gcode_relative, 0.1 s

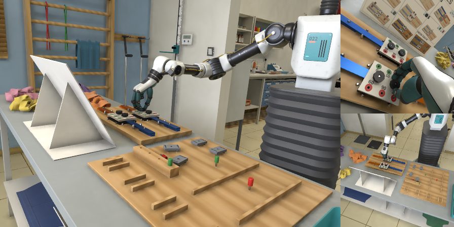R 473 -580 59, 0 1 -100, 96 -28 0, 15, tips 7 32 123, 24 61 125, 6 63 125, -10 41 57, -21 41 52. Base. Camera 1242 216 315, -75 -62 -24, -65 76 7

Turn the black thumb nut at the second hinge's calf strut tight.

G91 G1 X-0.3 Y0.9 Z0.0 A0.0 B0.0 C-5.8 S0.1
M100 (thumb) 1.0 0.3 -0.1
